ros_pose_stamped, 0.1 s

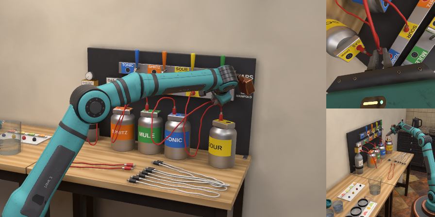R 639 -742 1075, 81 8 -58, 45 56 69, 14. Camera -1212 -557 1493, 97 2 -24, 3 -100 3
pose: {position: {x: 0.6394, y: -0.7420, z: 1.0754}, orientation: {x: 0.399, y: 0.796, z: 0.243, w: 0.385}}
gripper: {position: 0.0137}

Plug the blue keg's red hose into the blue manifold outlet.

pose: {position: {x: 0.6657, y: -0.7586, z: 1.0773}, orientation: {x: 0.329, y: 0.798, z: 0.293, w: 0.412}}
gripper: {position: 0.0004}
